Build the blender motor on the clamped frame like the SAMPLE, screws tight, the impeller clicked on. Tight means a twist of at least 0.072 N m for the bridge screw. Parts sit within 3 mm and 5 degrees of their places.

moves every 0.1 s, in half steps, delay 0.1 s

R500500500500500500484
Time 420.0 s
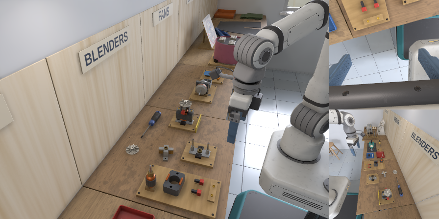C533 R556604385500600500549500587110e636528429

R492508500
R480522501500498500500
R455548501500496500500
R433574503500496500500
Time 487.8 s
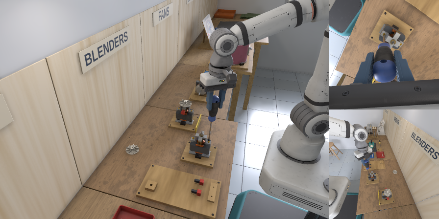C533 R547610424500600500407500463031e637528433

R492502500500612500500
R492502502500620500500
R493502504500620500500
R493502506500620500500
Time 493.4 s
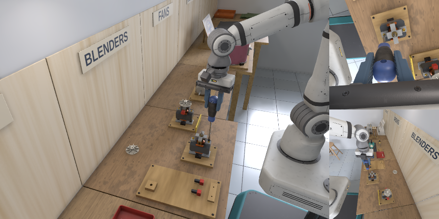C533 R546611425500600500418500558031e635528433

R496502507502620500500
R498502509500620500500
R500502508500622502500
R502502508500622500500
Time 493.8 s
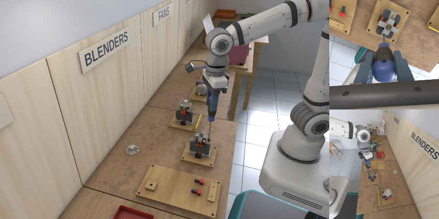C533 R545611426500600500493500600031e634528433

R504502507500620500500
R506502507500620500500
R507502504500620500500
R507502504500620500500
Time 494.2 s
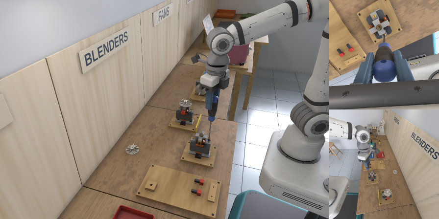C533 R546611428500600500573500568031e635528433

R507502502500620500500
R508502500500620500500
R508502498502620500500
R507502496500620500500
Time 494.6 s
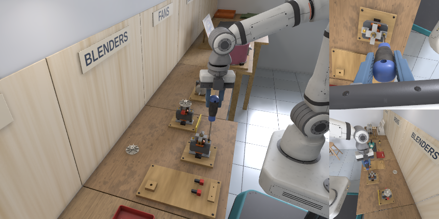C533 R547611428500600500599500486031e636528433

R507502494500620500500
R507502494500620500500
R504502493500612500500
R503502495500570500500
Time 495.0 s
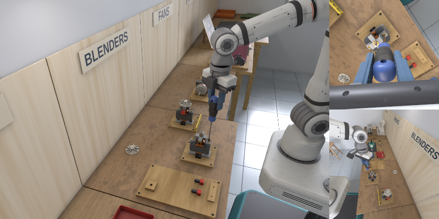C533 R549611427500600500552500415031e638528433

R501502498500526500500
hold
hold
R498498500500494500500
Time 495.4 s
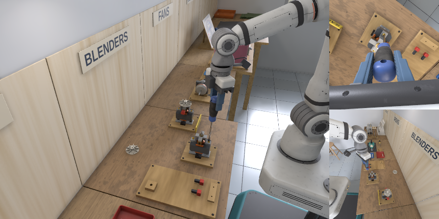C533 R549611427500600500532500405031e638528433

R498496500500480500500
R497494503500442500500
R498496507500404500500
R496498507500386500500
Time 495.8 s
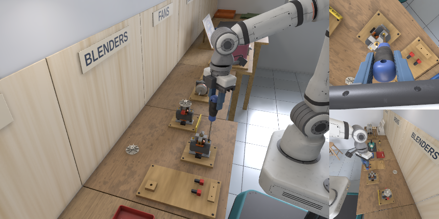C533 R548610427500600500559500419031e638528433

R493500506500382500500
R492500502500380500500
R492500502500380498500
R492500500500382498500
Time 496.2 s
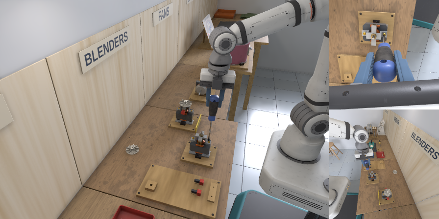C533 R547610428500600500600500493031e637528433

R491500498500382500500
R493498496500382500500
R495498495500382500500
R494500493500380500500
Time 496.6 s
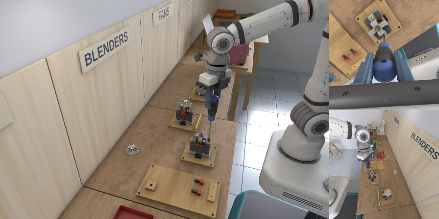C533 R545610428500600500569500572031e635528433

R496500493500380500500
R498500492500382498500
R500498492500382498500
R502498491500382500500
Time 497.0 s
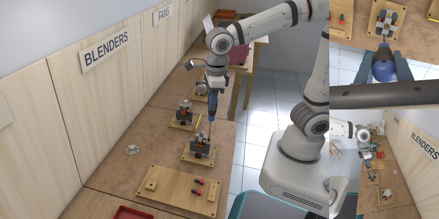C533 R545610426500600500488500599031e634528433

R504498493500382500500
R507500494500380500500
R507500494500380498500
R507500496500382498500
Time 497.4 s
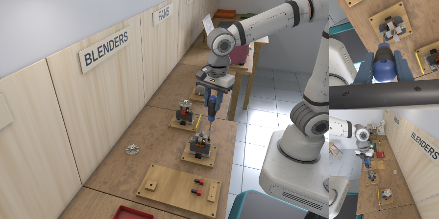C533 R546610424500600500416500554031e635528433

R508500498500382500500
R508502500498382500500
R506504500500398500500
R500504500500478500500
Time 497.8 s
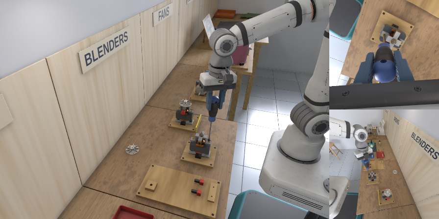C533 R547611424500600500404500471031e636528433

R496502499500566500500
R492502502500612500500
R492502502500622500500
R493502504500622500500
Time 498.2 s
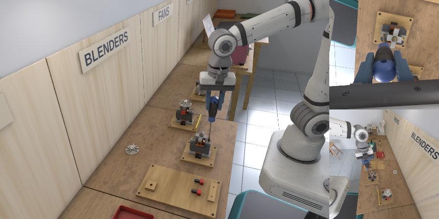C533 R546611424500600500401500517031e635528433

R493502506500622500500
R495502505500622500500
R496502507500620500500
R498502507500620500500
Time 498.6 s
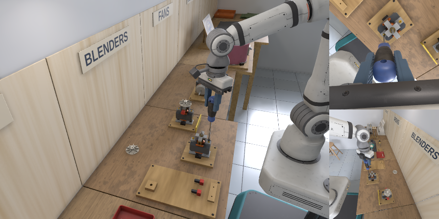C533 R545611425500600500451500587031e634528433

R500502508500622500500
R502502508500620500500
R504502507500620500500
R506502507500620500500
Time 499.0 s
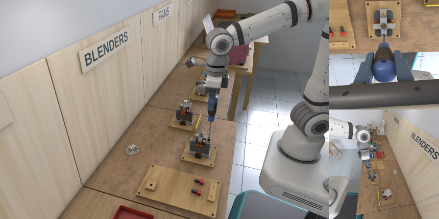C533 R545611427500600500537500593031e634528433

R505502505500620500500
R507502504500620500500
R509502502500620500500
R508502500500620500500
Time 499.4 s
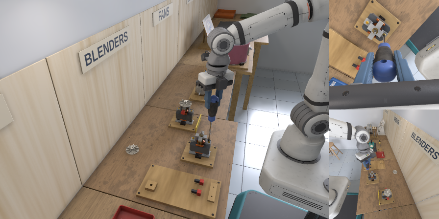C533 R546611428500600500595500530031e635528433

R508502498500620500500
R507502496500620500500
R507502494500620500500
R506502492500620500500
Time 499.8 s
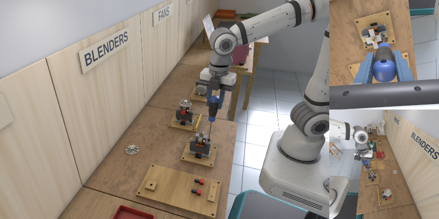C533 R548611428500600500583500445031e637528433

R504502493500612500500
R503502495500572500500
hold
hold
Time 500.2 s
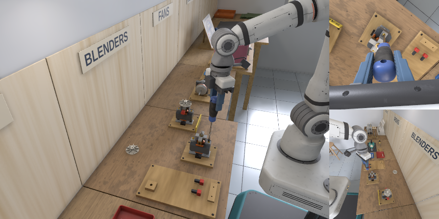C533 R549611427500600500533500406031e638528433

hold
R500498500500494500500
R498496500500482500500
R497496505500442500500
R496498507500404500500
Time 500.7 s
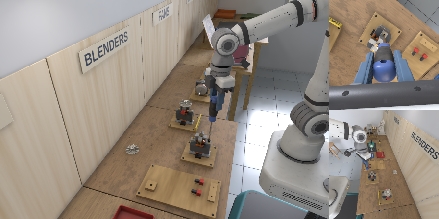C533 R549611427500600500538500407031e638528433

R495498505500386500500
R495498503500382500500
R493500504500380500500
R492500502500380498500
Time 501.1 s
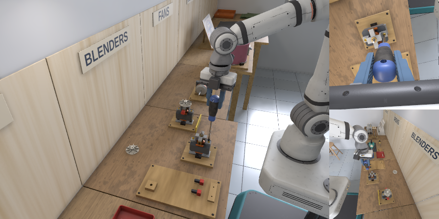C533 R548610428500600500592500461031e637528433

R492498500500382498500
R491498498500382500500
R493500498500382500500
R495500495500380500500
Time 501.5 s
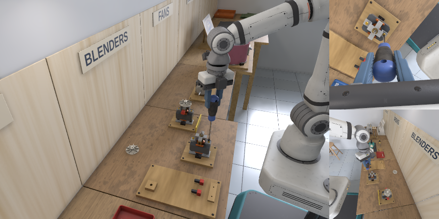C533 R546610428500600500589500546031e635528433

R494500493500380500500
R496498493500382500500
R498500492500382498500
R500500492500382498500
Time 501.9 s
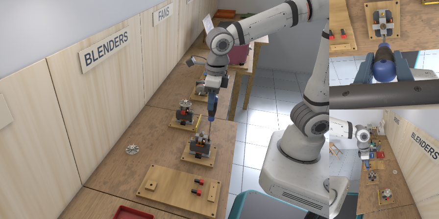C533 R545610427499600500521500598031e634528433

R502500491500382500500
R504498493498380500500
R507498494500380500500
R505500495500382500500
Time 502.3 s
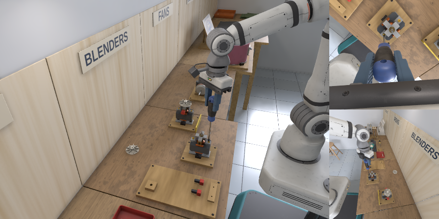C533 R545610425500600500438500578031e634528433

R507500496500382498500
R508500498500382498500
R508502500500380500500
R508504500500396500500
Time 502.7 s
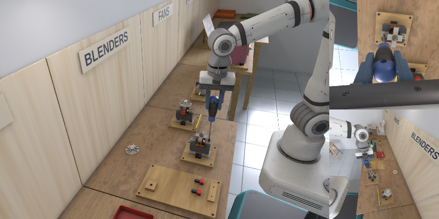C533 R546611424500600500400500503031e635528433

R502504500500480500500
R496502499500568500500
R492502500500612500500
R492502502500620500500
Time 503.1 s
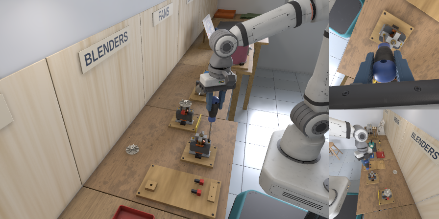C533 R547611424500600500401500484031e636528433

R493502504500622500500
R493502506500622500500
R494502508500622500500
R496502507500622500500
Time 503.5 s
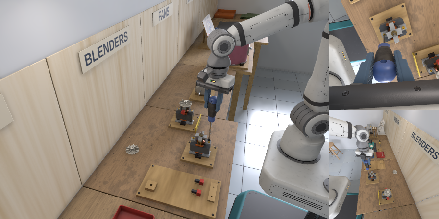C533 R545611425500600500425500566031e634528433

R498502509500624500500
R500502508500622500500
R502502508500622500500
R504502507500622500500
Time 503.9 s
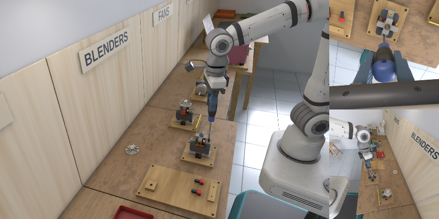C533 R545611426500600500504500600031e634528433

R506502507500622500500
R505502505500622500500
R507502502500622500500
R509502502500622500500
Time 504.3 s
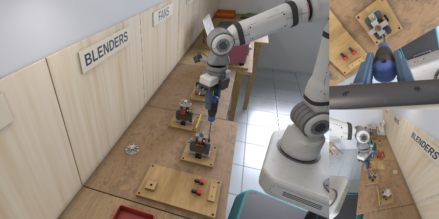C533 R546611428500600500580500560031e635528433

R508502500500620500500
R508502498500620500500
R507502496500620500500
R507502496500622500500
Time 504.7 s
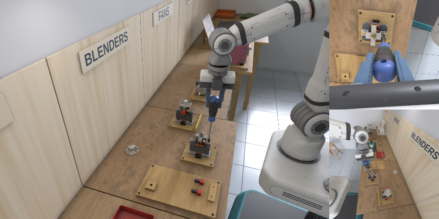C533 R547611428500600500597500475031e637528433

R505502495500622500500
R504502493500612500500
R503502495500570500500
R501502498500526500500
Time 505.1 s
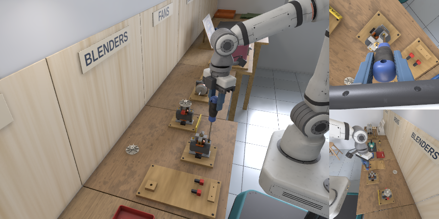C533 R549611427500600500544500410031e638528433

hold
hold
R500498500500494500500
R499496502500482500500
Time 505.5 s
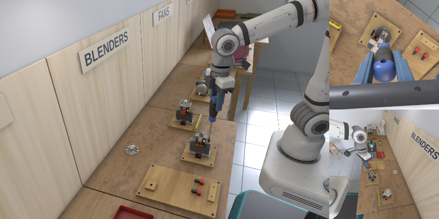C533 R549611427500600500533500406031e638528433

R497496505500446500500
R497498505500410498500
R495498505500394500500
R493498506500390500500
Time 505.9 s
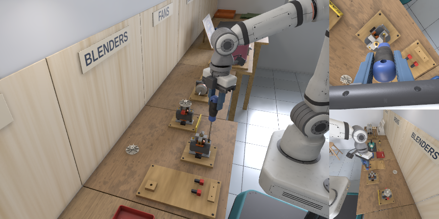C533 R548611427500600500565500424031e638528433

R493498504500390500500
R492500502500390498500
R494500500500390500500
R494500500500390500500
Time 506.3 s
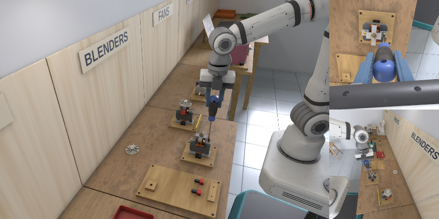C533 R547611428500600500600500495031e636528433

R493498498500390500500
R493498496500390498500
R495500495500390498500
R497500495500390500500
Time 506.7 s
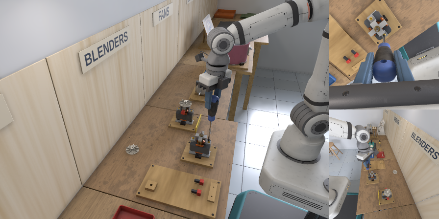C533 R545610428500600500572500570031e635528433

R496500493498390500500
R498500492500390500500
R500504494500390500500
R502504493500404500500
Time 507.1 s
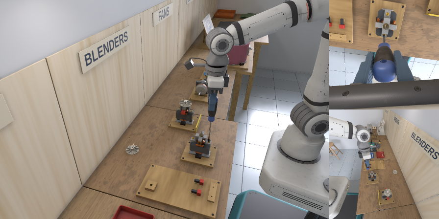C533 R545611426500600500499500600031e634528433

R500504500500480500500
R499502504500564500500
R500502508500604500500
R502502508500612500500
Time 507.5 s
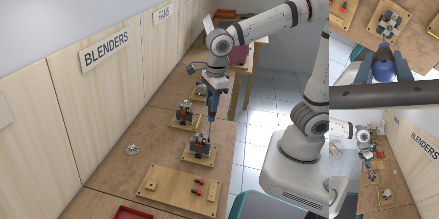C533 R545611426500600500481500598031e634528433

R502502508500614500500
R504502507500614500500
R505502505500614500500
R507502504500614500500
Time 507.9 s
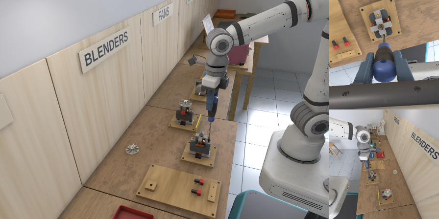C533 R545611427500600500559500581031e634528433

R507502502500614500500
R509502502500614500500
R508502500500616500500
R508502498500608500500
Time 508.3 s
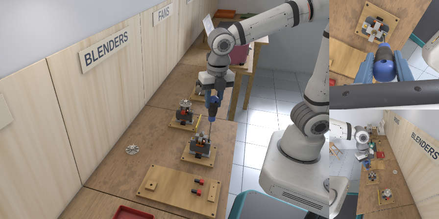C533 R547611428500600500599500512031e636528433

R504502499500570500500
R502502500500530500500
hold
hold
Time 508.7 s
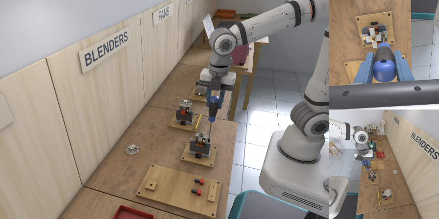C533 R548611428500600500593500463031e637528433

R500500500500500500500
R500494500500494500500
R500480500500492500500
R498468500500490500500
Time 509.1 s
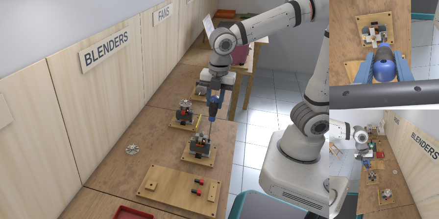C533 R548610428500600500594500465031e637528433

R496466501500468500500
R494468501500440500500
R492474502500414500500
R490480501500398500500
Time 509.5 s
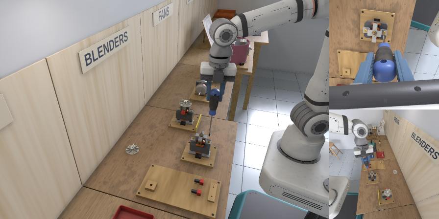C533 R547603428500600500600500497031e638528433

R488484501500392498500
R488488501500390498500
R488490503500390500500
R490492502500390500500
